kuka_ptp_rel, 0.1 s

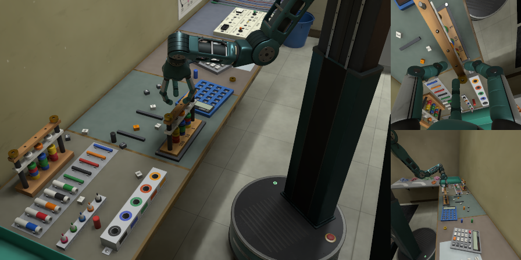R joints 16 23 83 -41 -105 -97, 469 -183 212, 1 0 -100, 36 93 0, 40, tips 0 -28 153, 25 14 152, -24 14 152. Torso joints 829. Base. Camera 998 833 1008, -39 -67 -63, -86 51 0

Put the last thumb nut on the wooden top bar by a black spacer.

PTP_REL {A1 2.59, A2 -2.44, A3 3.45, A4 0.18, A5 0.86, A6 -2.60}
GRIP(40.6)
